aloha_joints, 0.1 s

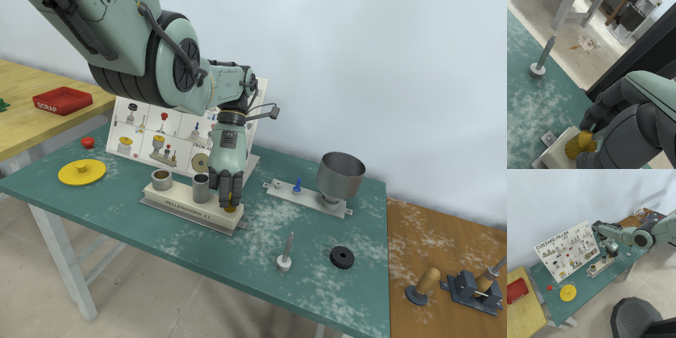R joints -4 33 42 -9 -111 165, 540 -18 89, 0 1 -100, -95 -30 0, 26, tips 16 31 148, 31 76 150, 8 76 150, -14 52 67. Torso joints 826. Camera 56 -210 545, 78 23 -58, 36 -93 11
[-0.065, 0.576, 0.740, -0.152, -1.946, 2.887, 0.23, 0.016, 0.031, 0.148, 0.031, 0.076, 0.150, 0.008, 0.076, 0.150, -0.014, 0.052, 0.067, 0.826]

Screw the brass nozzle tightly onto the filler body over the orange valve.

[-0.093, 0.529, 0.849, -0.230, -1.983, 2.750, 0.23, 0.016, 0.032, 0.148, 0.030, 0.076, 0.150, 0.008, 0.077, 0.150, -0.014, 0.052, 0.067, 0.826]
